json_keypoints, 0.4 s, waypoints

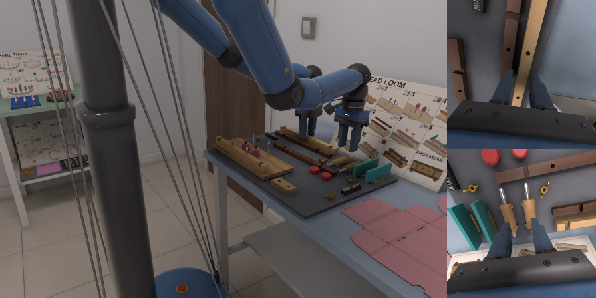R 584 -149 89, 0 0 -100, 1 100 0, 37. L 621 75 51, 0 0 -100, 100 0 0, 32. Base. Camera -270 -829 515, 46 80 -39, 86 -51 -2
{"right": {"points": [583.7, -149.5, 208.9, 583.5, -177.8, 88.9, 583.9, -121.1, 88.9]}, "left": {"points": [621.2, 75.3, 171.3, 647.0, 75.2, 51.2, 594.7, 75.1, 51.4]}, "base": [0.0, 0.0, 0.000]}

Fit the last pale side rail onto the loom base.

{"right": {"points": [584.0, -149.4, 208.7, 583.6, -177.8, 88.7, 584.0, -121.2, 88.7]}, "left": {"points": [621.7, 75.6, 164.1, 647.6, 75.4, 44.1, 595.2, 75.2, 44.2]}, "base": [-0.1, -0.1, 0.000]}
